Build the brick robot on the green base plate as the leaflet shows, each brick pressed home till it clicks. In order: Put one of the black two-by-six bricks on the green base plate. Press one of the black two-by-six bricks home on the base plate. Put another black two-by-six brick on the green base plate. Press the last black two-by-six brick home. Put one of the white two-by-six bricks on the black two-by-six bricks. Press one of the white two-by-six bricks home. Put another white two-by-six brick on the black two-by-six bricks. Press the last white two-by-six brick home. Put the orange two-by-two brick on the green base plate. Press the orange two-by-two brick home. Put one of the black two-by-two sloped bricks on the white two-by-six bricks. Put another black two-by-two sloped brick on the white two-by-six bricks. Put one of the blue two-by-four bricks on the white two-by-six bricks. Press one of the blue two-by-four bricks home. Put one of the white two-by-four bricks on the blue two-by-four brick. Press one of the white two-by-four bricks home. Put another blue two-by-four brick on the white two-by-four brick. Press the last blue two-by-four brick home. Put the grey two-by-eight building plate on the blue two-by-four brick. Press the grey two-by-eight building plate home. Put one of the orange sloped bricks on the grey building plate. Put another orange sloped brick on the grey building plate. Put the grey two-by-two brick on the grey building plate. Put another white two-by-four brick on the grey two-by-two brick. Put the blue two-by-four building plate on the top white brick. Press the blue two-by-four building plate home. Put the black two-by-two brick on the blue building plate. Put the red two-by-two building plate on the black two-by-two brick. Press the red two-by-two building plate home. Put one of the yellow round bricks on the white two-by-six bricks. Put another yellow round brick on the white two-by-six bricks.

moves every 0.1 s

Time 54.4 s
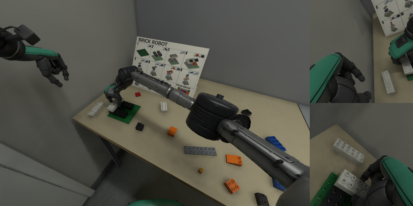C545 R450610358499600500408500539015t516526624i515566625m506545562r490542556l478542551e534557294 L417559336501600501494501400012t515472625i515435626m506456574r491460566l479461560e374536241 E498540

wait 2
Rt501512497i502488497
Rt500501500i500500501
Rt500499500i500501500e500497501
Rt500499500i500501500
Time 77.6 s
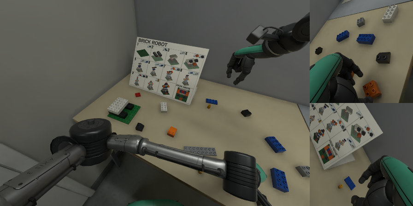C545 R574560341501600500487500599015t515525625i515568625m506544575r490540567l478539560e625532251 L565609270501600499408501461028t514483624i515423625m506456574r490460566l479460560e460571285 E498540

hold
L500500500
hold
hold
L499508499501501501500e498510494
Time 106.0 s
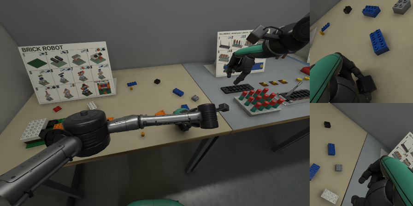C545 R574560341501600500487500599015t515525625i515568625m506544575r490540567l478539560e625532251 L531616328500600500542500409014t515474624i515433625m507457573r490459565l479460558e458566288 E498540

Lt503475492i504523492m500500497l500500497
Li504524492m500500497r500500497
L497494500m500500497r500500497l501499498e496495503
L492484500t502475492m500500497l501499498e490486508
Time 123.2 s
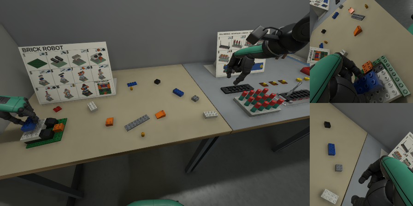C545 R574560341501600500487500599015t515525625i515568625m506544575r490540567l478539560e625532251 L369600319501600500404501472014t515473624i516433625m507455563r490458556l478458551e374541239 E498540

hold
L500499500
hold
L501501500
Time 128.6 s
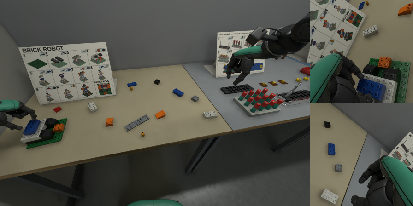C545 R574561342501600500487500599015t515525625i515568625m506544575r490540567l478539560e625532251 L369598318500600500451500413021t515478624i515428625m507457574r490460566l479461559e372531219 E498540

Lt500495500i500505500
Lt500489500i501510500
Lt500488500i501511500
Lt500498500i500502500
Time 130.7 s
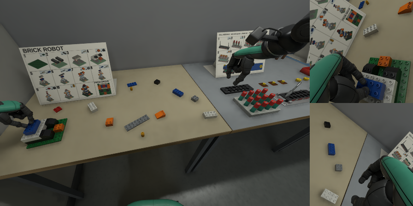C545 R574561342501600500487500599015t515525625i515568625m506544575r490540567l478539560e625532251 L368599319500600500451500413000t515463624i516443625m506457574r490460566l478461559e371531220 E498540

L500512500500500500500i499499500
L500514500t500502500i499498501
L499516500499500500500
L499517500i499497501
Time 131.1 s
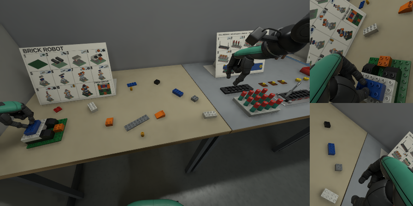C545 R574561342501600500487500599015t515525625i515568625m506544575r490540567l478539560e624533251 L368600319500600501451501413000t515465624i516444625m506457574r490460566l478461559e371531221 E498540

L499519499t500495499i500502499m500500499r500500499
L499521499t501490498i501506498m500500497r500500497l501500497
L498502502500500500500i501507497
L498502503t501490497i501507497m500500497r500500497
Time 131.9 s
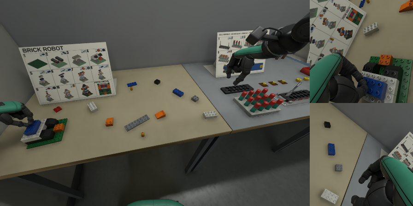C545 R574560342501600500487500599015t515525625i515568625m506544575r490540567l478539560e625532251 L368601319500600501451501413000t515459623i517448623m507456568r490460560l479461554e372531220 E498540

Lt501498499i500501500m500500497l500500498
Lt501501500i500498501m500500497r500499498l500499499
R500503501t500497500i500503500 L500498501t501501500m500499499r500499500
R500513501t500492500i500509500 L500488504t501504500i499495501m500500502r500500501l500500501
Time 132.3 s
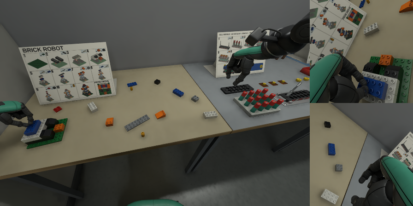C545 R574562342501600500487500599017t515524625i515569625m506544575r490540567l478539560e625533251 L368600319500600501451501413000t515461623i517447624m507456565r490459558l479460553e372531220 E498540

R499524502i500508500 L501477510500499500500t500508501i498490501m500500502r500500504
R499532502 L503475522500496500500t500511501i498489501m500501507r500501504l500501505
R499536503 L505476533500494500500r499499505
R498541504 L509476540500493500500m500500505
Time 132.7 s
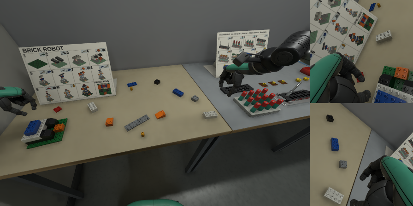C545 R573576343501600500487500599027t515518625i515576625m506544575r490540567l478539560e625535250 L370589330500600501457501410010t515471624i515436625m507457572r490460564l478461558e372534226 E498540

R498545504500500501500 L513475542500493500500r500500502l500500502
R498546503 L519473539500492500500m499500502r500500502
R499544503 L524471535501491501500
R499541503 L530470528501491501500m500500501r500500501l501500501
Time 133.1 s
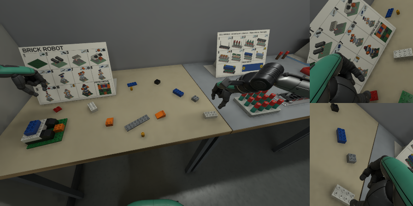C545 R572596345500600500487500599027t515517625i515576625m506544575r490540567l478539560e625539251 L379577346500600501469501405011t515472624i515435625m506457574r490460566l478461559e373539239 E498540

R498537503 L535470520500491500500
R498532502 L539471511500491500500
R499526501e498503505 L542472502500491500500e502493507
R500515500 L543474492500492500500
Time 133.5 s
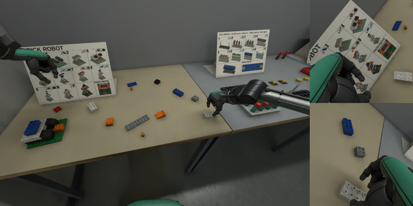C545 R572609345500600500487500599027t515517625i515576625m506544575r490540567l478539560e623542254 L396565350499600501483501402011t515472624i515435625m507457574r490460566l479461560e375538246 E498540

L542478484500492500500
R500500499500499500500 L538484479500493500500
L534490477500494499500
R500499500 L528498478499495499500
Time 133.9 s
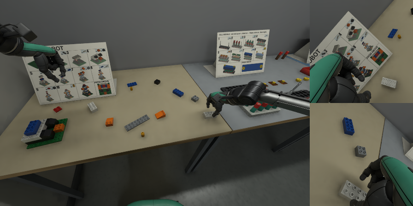C545 R572609346500600500486500599027t515517625i515576625m506544575r490540567l478539560e623542254 L412559341499600502493502400011t515472624i515435625m507457574r490460566l479461560e374536244 E498540

L520503481499496500500
L511503489
hold
hold
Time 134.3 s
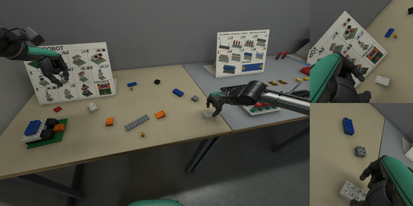C545 R572609346500600500486500599027t515517625i515576625m506544575r490540567l478539560e623542254 L416560337499600501496501400011t515472624i515435625m507457574r490460566l479461560e374535242 E498540

R500501500
R503509499
R505516499500500501500
R504517499
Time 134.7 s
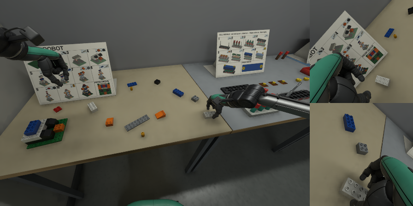C545 R573614345500600500486500599027t515517625i515576625m506544575r490540567l478539560e623542254 L416560337499600501496501400011t515472624i515435625m507457574r490460566l479461560e374536242 E498540

R502515499 L500500500
R500508500
hold
hold
hold
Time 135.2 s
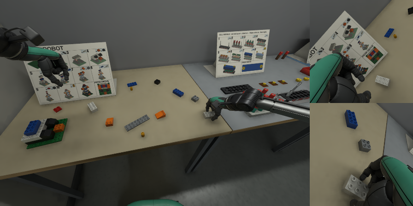C545 R573617345500600500486500599027t515517625i515576625m506544575r490540567l478539560e623544255 L416560337499600501496501400011t515472624i515435625m507457574r490460566l479461560e374536242 E498540

Rt500508500i500495500
Rt500514500i500489500
R500500500t500514500i500488500
Rt500506499i500490500
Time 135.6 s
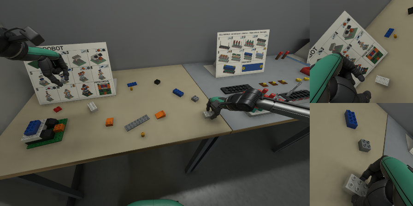C545 R573617345500600500486500599015t514527625i514570626m506543575r490540567l478539560e623544254 L416560337499600501496501400011t515472624i515435625m507457574r490460566l479461560e374536242 E498540

Rt501505498i501495499m500500499r500500499l501500499
Rt502514496i503486496m500500497r500500497l501500498
Rt503524492i504479492l501500497
Rt502525492i503477492m500500497r500500497
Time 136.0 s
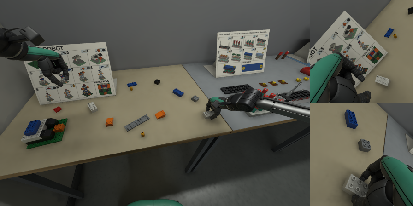C545 R573617345500600500486500599013t515527624i516568625m506543572r490540564l479539558e623544254 L416560337499600501496501400011t515472624i515435625m507457574r490460566l479461560e374535242 E498540

Rt503526491i503476492m500500497r500500497l501500497
Rm500500497r500500497
R498493500m500500497r500500497l500500498
R494481500500499500500m500500497r500500497l500500498
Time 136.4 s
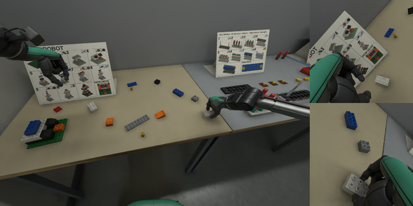C545 R573615345499600500486500599013t515528624i515568625m507544568r490540561l479539555e623543254 L416560337499600501496501400011t515472624i515435625m507457574r490460566l479461560e374536242 E498540

R484475502500495500500
R470476503500492500500m500500497r500501497l500501498
R458479504500490500500
R452481505500488500500
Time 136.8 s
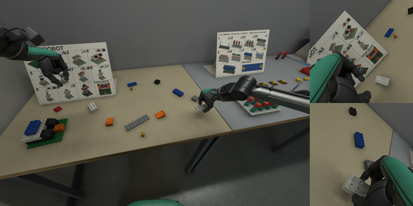C545 R558605347499600500474500596013t515528624i515568625m507544565r490541558l479540553e621543259 L416560337499600501496501400011t515472624i515435625m507457574r490460566l479461560e374536242 E498540

R450482506500487500500m500501498r500501499l500501499e484500529
R449484505500488500500
R449485505500488500500
R448486505501488500500t502524492m500501499r499501499l500501499
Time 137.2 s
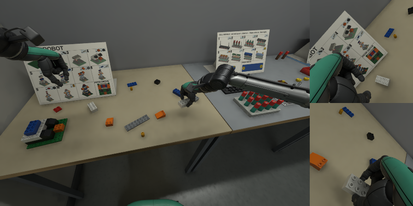C545 R539599349500600500458500591013t515528624i515568625m507545563r490541557l478541552e613544272 L416560337499600501496501400011t515472624i515435625m507457574r490460566l479461560e374536242 E498540

R448487505501488500500
R448488505500488500500e471498529
R450489505500488500500e470496527
R453491505500489500500e470498524
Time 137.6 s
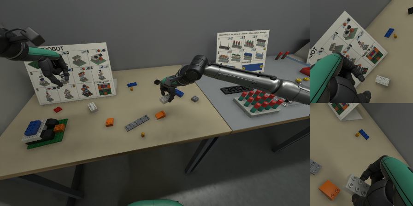C545 R513593352500600500440500580014t515528624i515568625m507545563r490542556l478542551e600543285 L416560338499600501496501400011t515472624i515435625m507457574r490460566l479461560e374536242 E498540

R459497504500490501500e473502519
R467504503501492501500
R478506502501494500500
R490504500
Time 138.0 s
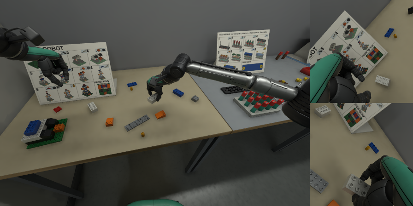C545 R501595353500600500432500573014t515528624i515568625m507545563r490542556l478542551e590544292 L416560337499600501496501400011t515472624i515435625m507457574r490460566l479461560e374536242 E498540

hold
hold
hold
hold
B500500501
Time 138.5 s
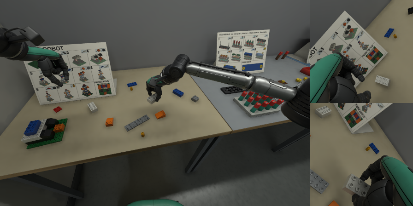C545 R501595353500600500432500573014t515528624i515568625m507545563r490542556l478542551e589545292 L416560337499600501496501400011t515472624i515435625m507457574r490460566l479461560e374536242 E498540

B501500507
B504500517
B507499529
B510499541
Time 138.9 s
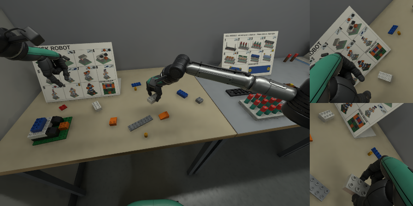C545 R501595353500600500432500573014t515528624i515568625m507545563r490542556l478542551e589545292 L416560337499600501496501400011t515472624i515435625m507457574r490460566l479461560e374536242 E498540

B512499552
R500500501 B514499561
B515499568
B516499573
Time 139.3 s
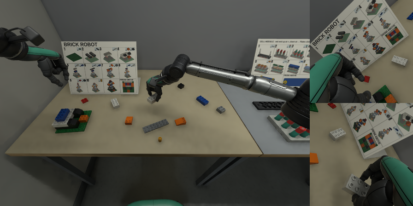C545 R501595353500600500432500573014t515528624i515568625m507545563r490542556l478542551e589545292 L416560337499600501496501400011t515472624i515435625m507457574r490460566l479461560e374536242 E498540

B517499575
B517498575
B517498574
B516499570
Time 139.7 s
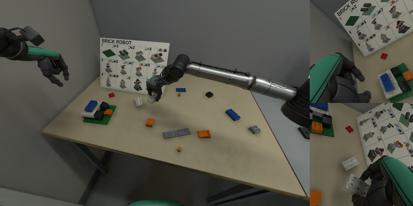C545 R501595353500600500432500573014t515528624i515568625m507545563r490542556l478542551e589545292 L416560337499600501496501400011t515472624i515435625m507457574r490460566l479461560e374535242 E498540

B515499563
B512499555
B510499546
B508499535
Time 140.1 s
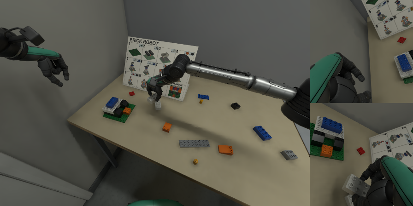C545 R501595353500600500432500573014t515528624i515568625m507545563r490542556l478542551e590545292 L416560337499600501496501400011t515472624i515435625m507457574r490460566l479461560e374535242 E498540

B505500523
B502500510
hold
hold
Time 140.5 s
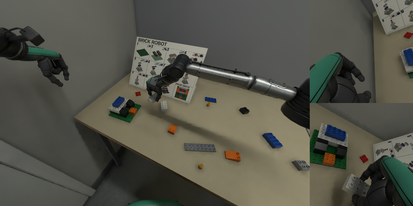C545 R501595353500600500432500573014t515528624i515568625m507545563r490542556l478542551e590545292 L416560337499600501496501400011t515472624i515435625m507457574r490460566l479461560e374536242 E498540

hold
hold
hold
hold
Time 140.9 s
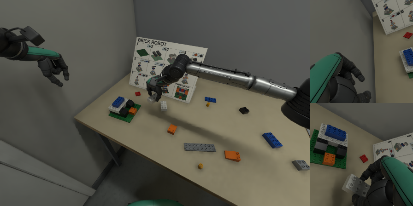C545 R501595353500600500432500573014t515528624i515568625m507545563r490542556l478542551e590545292 L416560337499600501496501400011t515472624i515435625m507457574r490460566l479461560e374536242 E498540

hold
R491492500500497500500
R481485502500495500500
R470487503500493500500
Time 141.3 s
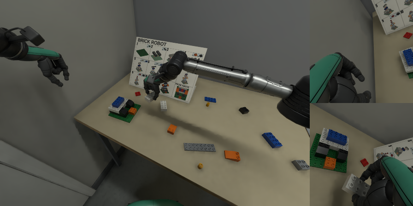C545 R497592354500600500429500571014t515528624i515568625m507545563r490542556l478542551e586544294 L416560337499600501496501400011t515472624i515435625m507457574r490460566l479461560e374536242 E498540

R461492504500491500500
R454496505500489500500
R451499505501488500500e456499512
R451502504501489500500e453499509
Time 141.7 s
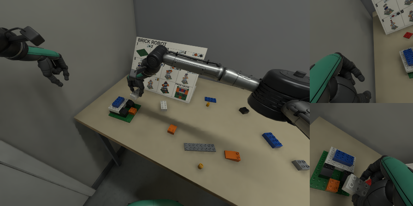C545 R478590356500600499419501558014t515528624i515568625m507545563r490542556l478542551e569543299 L416560337499600501496501400011t515472624i515435625m507457574r490460566l479461560e374535242 E498540

R451503504501489500500e451501505
R454504504501489501500
R459507504500490501500
R468512504500492501500
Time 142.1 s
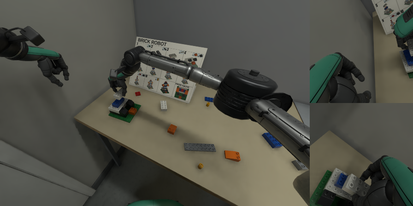C545 R458592358500600499410501544014t515528624i515568625m507545563r490542556l478542551e547545300 L416560337499600501496501400011t515472624i515435625m507457574r490460566l479461560e374536242 E498540

R477516502501494500500e470500495
R488511501e484496497
hold
hold
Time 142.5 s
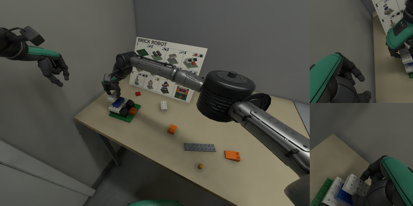C545 R451596358501600500408501539014t515528624i515568625m507545563r490542556l478542551e539544298 L416560337499600501496501400011t515472624i515435625m507457574r490460566l479461560e374536242 E498540

hold
R506505500500499501500
R510509500500498502500
R508508500
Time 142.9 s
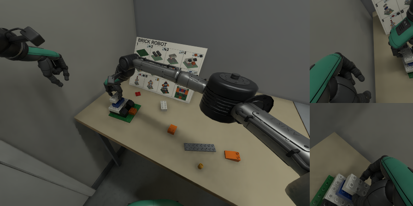C545 R453599358499600500407499538014t515528624i515568625m507545563r490542556l478542551e542546299 L416560337499600501496501400011t515472624i515435625m507457574r490460566l479461560e374536242 E498540

R503506499t504524492i504475491r500501499
R501505499
R500503500
hold
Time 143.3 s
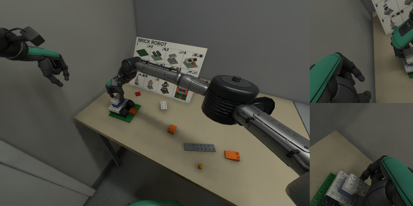C545 R454601358499600500407499538014t516528624i516568625m507545563r490543556l478542551e543547299 L416560337499600501496501400011t515472624i515435625m507457574r490460566l479461560e374536242 E498540

R500501500
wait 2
Rt501512497i501487497
Rt500501500i500499500
Rt500499500i500501500
Rt500499500i500502500
Rt500498500i500502500
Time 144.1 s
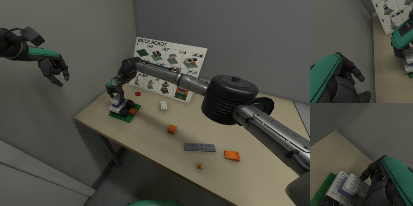C545 R454601358499600500407499538017t516525625i516570626m507545563r490543556l478542551e542547299 L416560337499600501496501400011t515472624i515435625m507457574r490460566l479461560e374536242 E498540

Rt500498500i500502500
Rt500497500
Rt500497500m500499502r500499502l500499501
Ri500499500m500498506r500499504l501498503
Rm500498507r500498507l501498506
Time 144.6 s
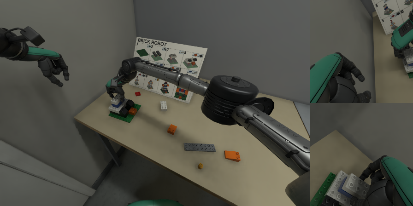C545 R454601358499600500407499538021t515522625i516572626m507544565r490542557l478541552e542548299 L416560337499600501496501400011t515472624i515435625m507457574r490460566l479461560e374536242 E498540

R500499500i499500500m500499507l500499504
Rm500500506r500500503l500500502
R500492500r500500502l500500502
R500480499r500500502
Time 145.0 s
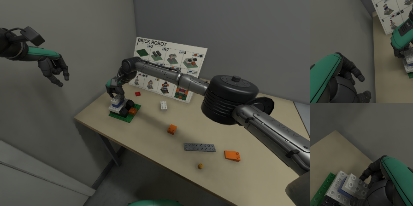C545 R454600358499600500407499538021t515522625i515572626m507543573r490541563l478540556e543547299 L416560337499600501496501400011t515472624i515435625m507457574r490460566l479461560e374536242 E498540

R500479499500504500500r500499503
R500489500500510500500r500500502l501500501
R501497501500516500500l501500501
R501500500500520500500r500500501e506489503
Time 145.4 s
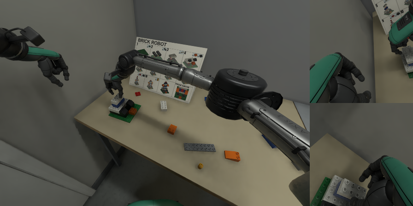C545 R454594358499600500414499550021t515522625i515572626m507543574r490540566l479540558e545543300 L416560337499600501496501400011t515472624i515435625m507457574r490460566l479461560e374536242 E498540

R500500500500522499500l500499501
R500500500500524499500
R500499500500524500500
R500499500500523500500
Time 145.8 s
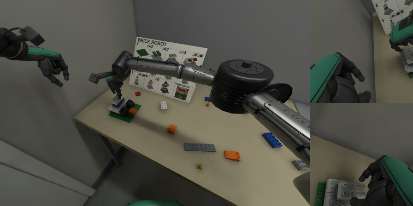C545 R454594359499600500436499577021t515522625i515572626m507543574r490540566l478539559e545539300 L416560337499600501496501400011t515472624i515435625m507457574r490460566l479461560e374536242 E498540

R499499500500521500500
R499500500500519500500e490502498
R500499500500514500500
hold
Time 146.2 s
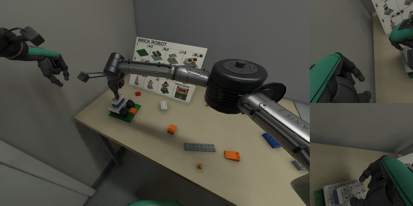C545 R454594359499600500460499591021t515522625i515572626m507543574r490540566l478539559e542539300 L416560337499600501496501400011t515472624i515435625m507457574r490460566l479461560e374536242 E498540

hold
R500500500
hold
Rt499506500i500494500
Rt500512500i501488500
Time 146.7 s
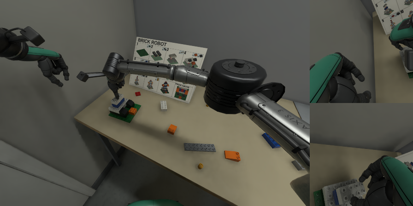C545 R454594359499600500460499592017t515524625i515569626m507543574r490540566l478539559e541539299 L416560337499600501496501400011t515472624i515435625m507457574r490460566l479461560e374536242 E498540

Rt500512500i501487500
Rt500505499i500495499
Rt501512496i502488496m500500498r500500498l501501498
Rt500501500i500499500m500500501r500500499l501500500
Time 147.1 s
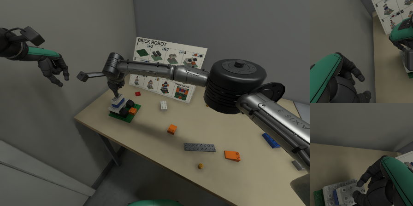C545 R454594359499600500460500592000t516537623i517555624m507543573r490540565l479539558e541539299 L416560337499600501496501400011t515472624i515435625m507457574r490460566l479461560e374536242 E498540

Rt500507498i501492498m500500499r500500499l500500499
Rt501512496i502487495m500500497r500500497l500500498
Rt499498501i499502501m500500501r500500501l500500501
Rt500500501i500501500m500500501r500500501
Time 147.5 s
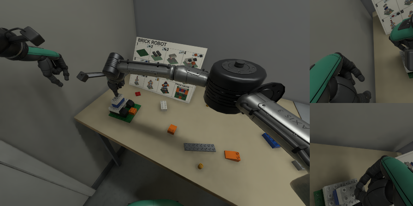C545 R454594359499600500460500592000t515539623i517553624m507543573r490540565l479539558e541539299 L416560337499600501496501400011t515472624i515435625m507457574r490460566l479461560e374536242 E498540

R500501500t501508497i501493497m500500499r500501499l500500499
R499502499500501499500t500497501i499504501m500500501r500500501l500500501
R499503499
R499504499
